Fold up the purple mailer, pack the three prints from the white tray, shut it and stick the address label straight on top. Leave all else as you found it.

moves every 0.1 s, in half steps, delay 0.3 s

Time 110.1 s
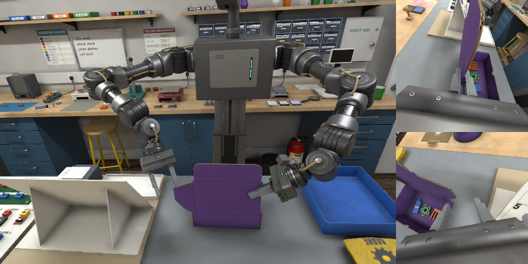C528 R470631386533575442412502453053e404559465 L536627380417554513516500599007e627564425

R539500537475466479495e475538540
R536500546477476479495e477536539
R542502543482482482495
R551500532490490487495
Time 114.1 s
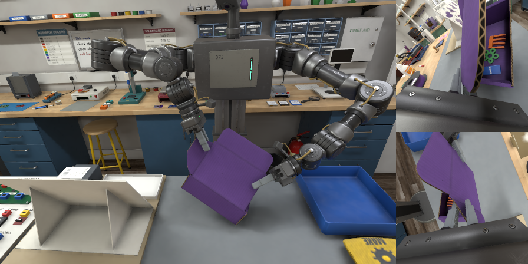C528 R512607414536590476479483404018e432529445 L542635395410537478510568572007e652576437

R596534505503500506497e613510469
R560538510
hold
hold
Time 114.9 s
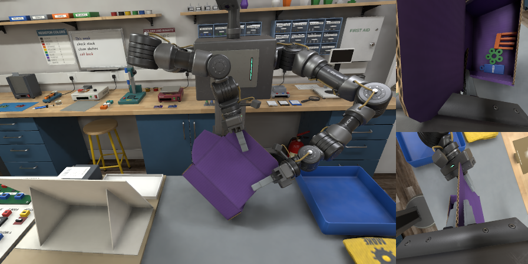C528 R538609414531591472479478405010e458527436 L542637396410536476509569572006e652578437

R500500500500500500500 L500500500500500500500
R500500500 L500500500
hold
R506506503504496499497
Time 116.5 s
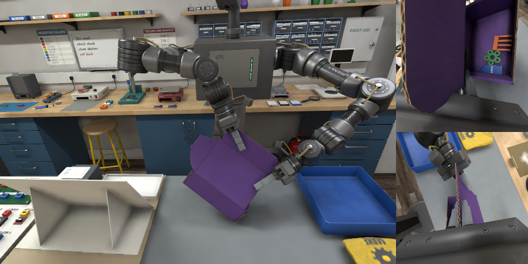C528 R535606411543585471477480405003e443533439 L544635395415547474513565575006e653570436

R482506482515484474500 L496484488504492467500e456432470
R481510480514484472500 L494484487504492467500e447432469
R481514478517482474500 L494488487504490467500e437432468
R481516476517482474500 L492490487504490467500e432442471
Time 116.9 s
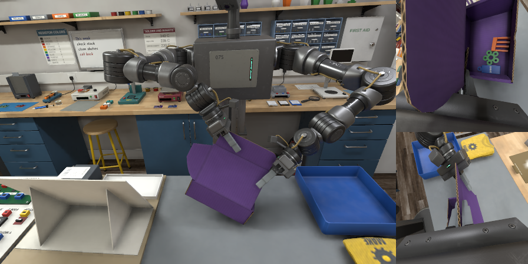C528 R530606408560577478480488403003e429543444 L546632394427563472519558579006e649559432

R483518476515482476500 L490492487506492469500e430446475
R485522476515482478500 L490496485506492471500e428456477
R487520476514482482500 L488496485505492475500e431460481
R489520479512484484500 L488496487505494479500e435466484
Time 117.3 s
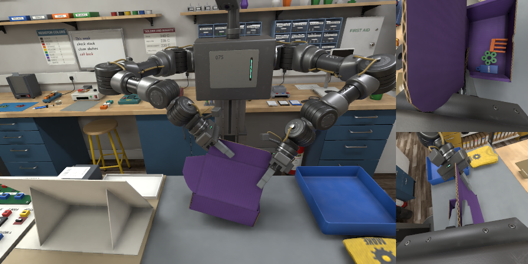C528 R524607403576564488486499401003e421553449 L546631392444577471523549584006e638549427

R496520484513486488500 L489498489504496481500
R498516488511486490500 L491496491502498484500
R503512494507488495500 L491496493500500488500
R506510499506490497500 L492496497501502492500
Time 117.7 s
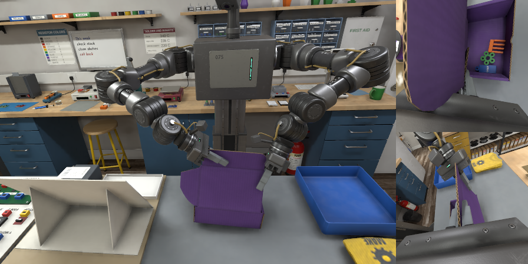C528 R519611397585553498493507400003e422559449 L545631389457586472523540589005e627543424

L492496499
hold
R511504507
hold
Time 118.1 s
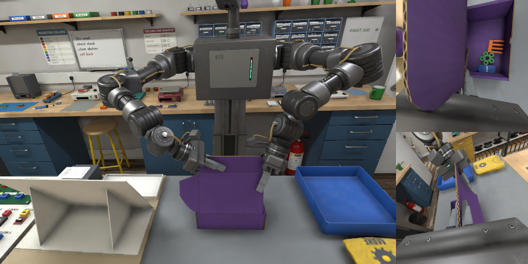C528 R517612394587548502496510401003e423561448 L545632388463589473522536590005e624542423

L490496499497504496510
hold
hold
hold
L492496499500502498500
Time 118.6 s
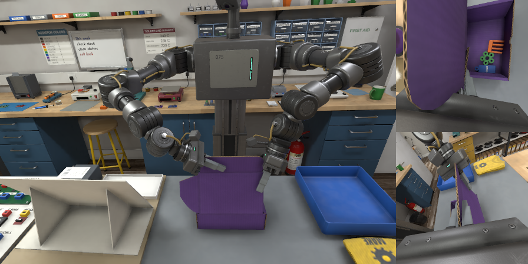C528 R517612394587548502496510401003e423561448 L545632388463589473522537590009e624542423

L490496499501502506500
L488494500504504516500
L488492500506506527500
L490490499509506535500
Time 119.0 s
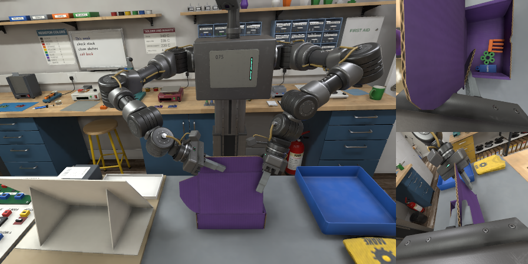C528 R517612394587549502497510401003e423561448 L545632388462589473524537590016e625543424

L490492499509506539500
L492492499509506541500
L492492499509506541500
L492490499509506541500
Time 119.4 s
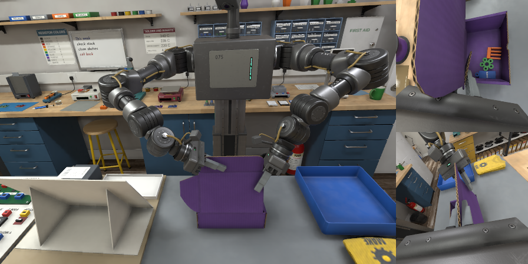C528 R518612394587549502497510401003e424561448 L543630389445581478520538590016e635550426

L492490499509506537500e530546516
L492492499506504531500e520540513
L494492497503502522500e511530509
L496494497e507516505
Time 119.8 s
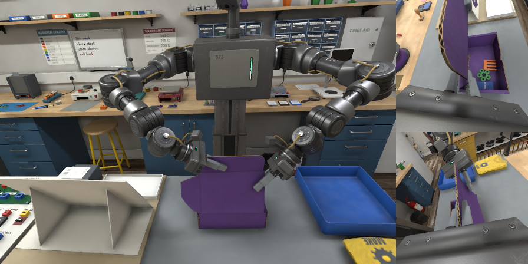C528 R518612395587549503498510401003e424561447 L542630389425564486514536592016e644561430

L497496496499500506500e502506502
hold
hold
R500500500500500500500
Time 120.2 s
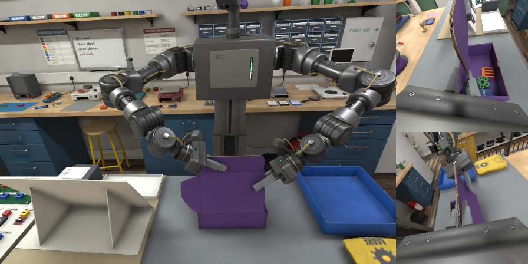C528 R519612395587549503498510401003e424561447 L541629390418556489511535593016e646564431

hold
hold
hold
hold
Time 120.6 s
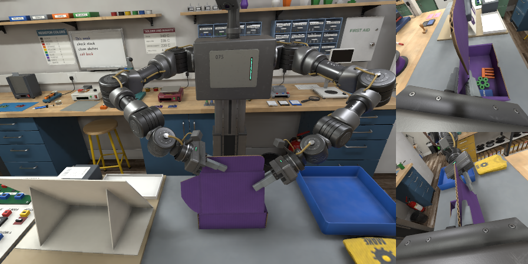C528 R518612395587549503498509400003e424561448 L541629389417555489511535593016e646564431

R500500500500500500500
hold
hold
hold
R500500502502498500511 L500498500500500500484
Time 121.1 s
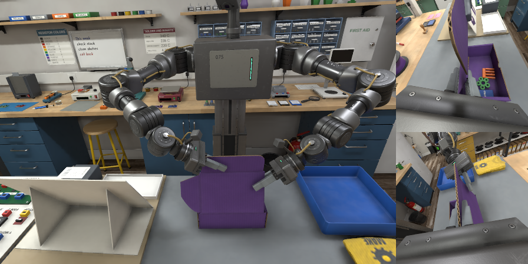C528 R518612394587549502497509400003e424561448 L541629389417554489511536593016e646564431

hold
hold
R500500500500500500500
hold
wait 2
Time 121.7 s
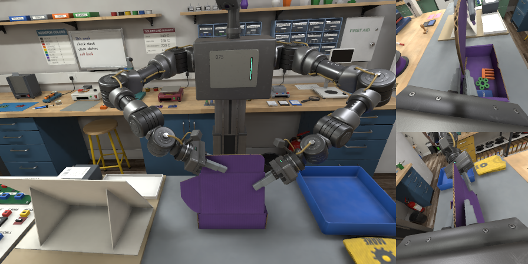C528 R518612395587549503498509400014e424561448 L541629389417554489511535593007e646564431

R496488503502498502500
R493468505504496503500
R486446504504496501500
R482432502
R480432515499506506500
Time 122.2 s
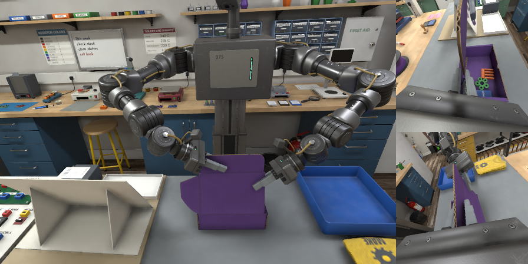C528 R518609395587550504498510401014e424559448 L541629389417554489510535593007e646564431

R481442541498514516500
R487470572497526527500
R495496600497538537500e448454545
R504528604500546542500
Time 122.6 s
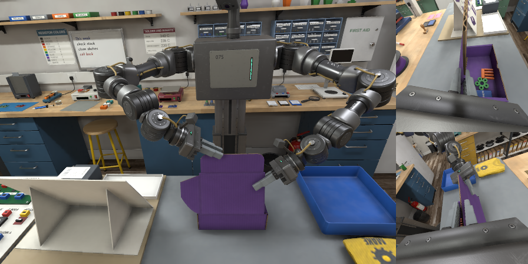C528 R514597398584554501494510401014e418551451 L541629389417554489511535593007e646564431

R512554589506552544500 L500498500
R519580554511556539500
R524600517518558532500
R528614496522560525500
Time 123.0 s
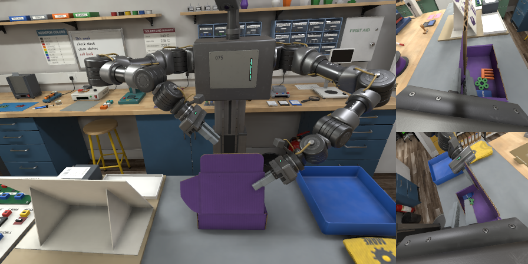C528 R514601417563574478463505407014e413543455 L541628390417554489511536593007e646565431

R529618490523560523500e631520424
R525610489521554521500
R520602483517546518500
R515598478512538515500
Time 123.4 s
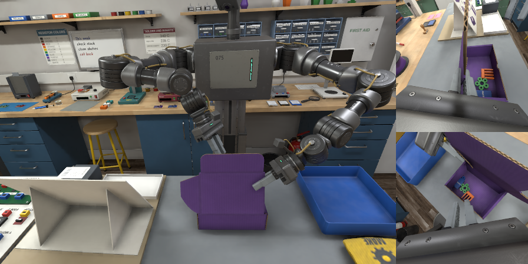C528 R519622419536588469428505431014e435545441 L541629389417554489511535593007e646564431

R512592472507532509500
R510584468505526507500
R508582469505522505500e550550493
R508572471503520506500
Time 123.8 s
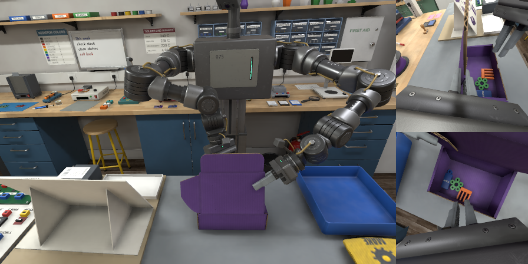C528 R523642414518594470411502454014e453555434 L541629389417554489511536593007e646564431

R507560477503516504500
R504538485500510502500
R499518494
R498504498500502500500
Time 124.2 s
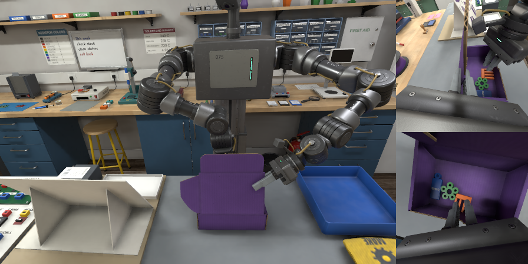C528 R525657408510595471406500467014e463564433 L541629389417554489511536593007e646564431

hold
hold
R502498502
hold
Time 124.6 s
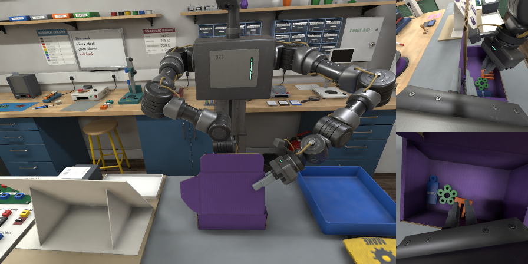C528 R525660408509595471405500469014e464566433 L541629389417554489511536593007e646564431

L502498502
L503496504
hold
hold
L500500502
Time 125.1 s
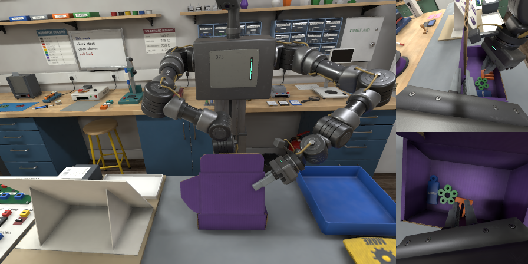C528 R525659408509595471405500469014e464566433 L541629389417554489511536593007e646564431

hold
R498500500500500500486
hold
hold
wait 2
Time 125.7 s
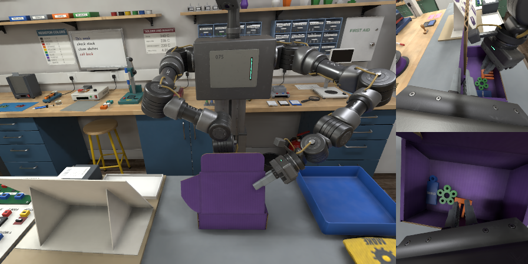C528 R525659408509595471405500469009e463566433 L541628389417554489511536593007e646564431

R502508498500502500500
R505516493
R505524491500504500500
R505524489
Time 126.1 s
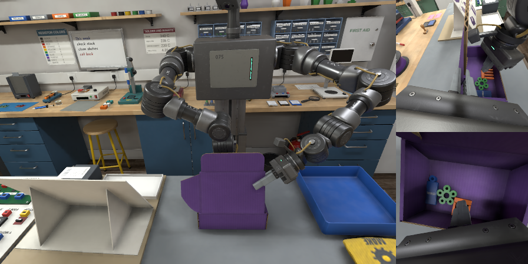C528 R525660407509595471405500469000e464566433 L541628389417554489511536593007e646564431

R503524494
R502522498498502500500
R489516495
R477512491
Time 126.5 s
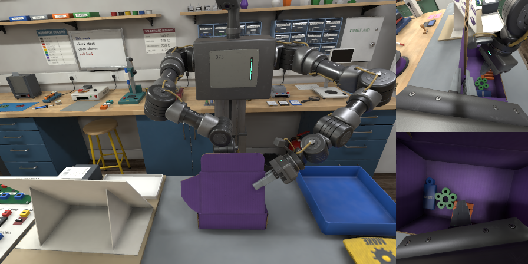C528 R526665406509595471404500471000e466570434 L541628389417554489511536593007e646564431

R466512484
R461514483e474498503 L500498498
R459514483e476498503
R458512485e474498503
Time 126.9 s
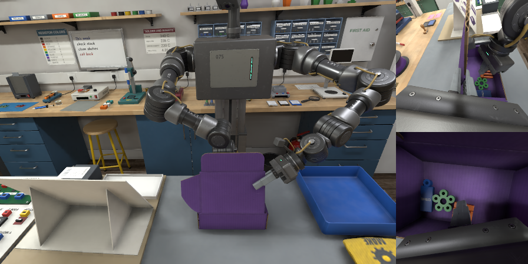C528 R523665404509595470404500471000e463571434 L541629390417555489511536593007e646564431

R460512485
R462512485
R477498491
R496480499
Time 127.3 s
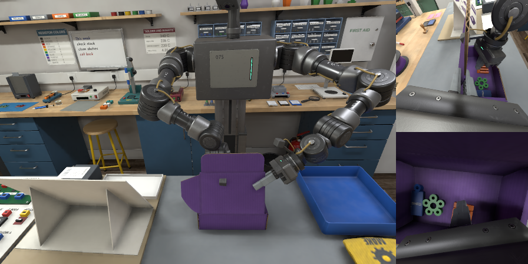C528 R517665401509595470404500472000e458569435 L541629390417555489511536593007e646564431

R537474503
R573478504
R600488507e593500488
R606494506e596498491
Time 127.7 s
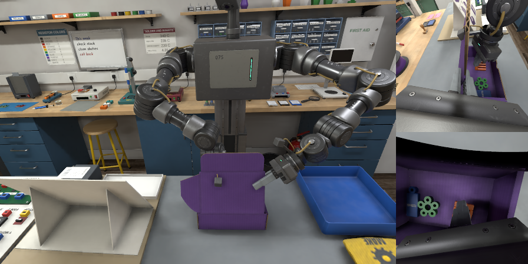C528 R516662400509595470404500472000e458567435 L541628389417555489511535593007e646564431

R600498507e598504497
R590502506e587508503
R565512505
R539526503
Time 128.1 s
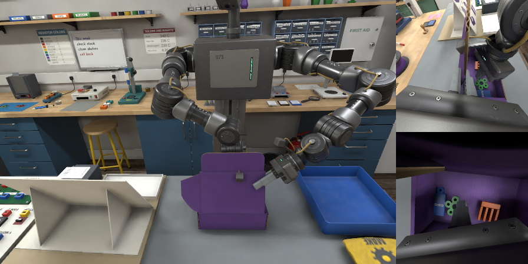C528 R536661401508595470404499472000e477568433 L541628389417555489511536593007e646564431

R514530502
R504528501
R490516499
R480512501
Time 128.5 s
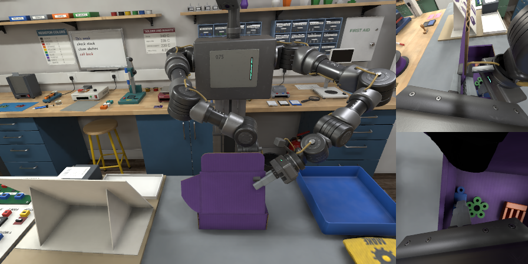C528 R546665402508595470404499472000e487571434 L541628390417555489511536593007e646564431

R470512502502500500500
R466512501
R466512501
R466510501
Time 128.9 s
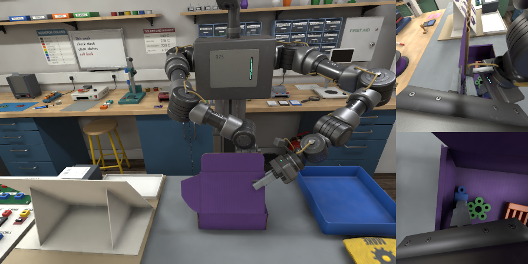C528 R544666402509595470404500472000e484572434 L541629390417555489511536593007e646564431

R472498504e481490496
R478482505
R488466504
R492458503
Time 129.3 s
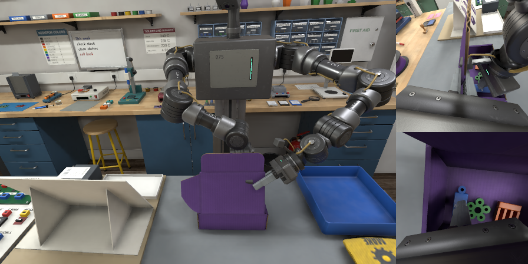C528 R539666402509595471404500472000e479571434 L541629390417555489511536593007e646564431

R496470503
R499486504
hold
hold
